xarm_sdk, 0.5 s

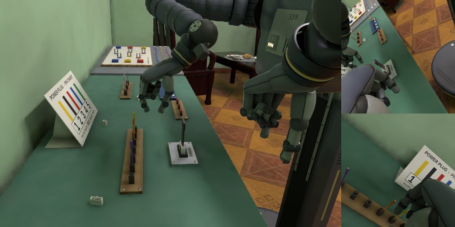R 459 -10 125, 7 -1 -100, 99 -15 7, 11, tips 15 29 124, 15 65 125, 7 44 74, -10 40 66, -21 39 60. L 331 315 193, 1 0 -100, 14 99 0, 35, tips 15 -12 125, 15 -81 126, 6 -43 74, -10 -40 66, -21 -39 60. Base. Camera 574 617 383, -23 -89 -39, -97 23 3
right.set_servo_cartesian([458.9, -10.0, 124.6, 175.9, -0.2, 81.6])
right.set_gripper_position(96)
right.move_thumb(14.8, 28.7, 124.4)
right.move_index(15.0, 65.1, 125.0)
right.move_middle(6.7, 44.1, 74.5)
right.move_ring(-10.0, 39.8, 66.2)
right.move_little(-21.5, 39.1, 59.5)
left.set_servo_cartesian([330.9, 315.4, 192.6, 180.0, 0.5, 172.2])
left.set_gripper_position(313)
left.move_thumb(15.0, -11.9, 124.8)
left.move_index(15.1, -81.4, 125.7)
left.move_middle(6.0, -43.3, 73.8)
left.move_ring(-9.8, -39.9, 65.6)
left.move_little(-21.0, -39.2, 59.6)
base.move(0.0, 0.0, 0.0)

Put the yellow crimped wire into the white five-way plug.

right.set_servo_cartesian([504.1, -59.9, 106.0, 175.9, -0.2, 81.6])
right.move_thumb(14.9, 28.6, 124.4)
right.move_index(14.6, 65.4, 125.0)
right.move_middle(6.6, 44.1, 74.1)
right.move_ring(-10.1, 39.9, 65.6)
right.move_little(-20.9, 38.9, 59.2)
left.set_servo_cartesian([330.7, 315.3, 192.5, 179.9, 0.5, 172.2])
left.set_gripper_position(315)
left.move_thumb(15.0, -12.0, 124.8)
left.move_index(15.1, -81.5, 125.7)
left.move_middle(6.0, -43.3, 73.9)
left.move_little(-21.6, -39.1, 59.9)
base.move(-0.1, 0.0, 0.0)
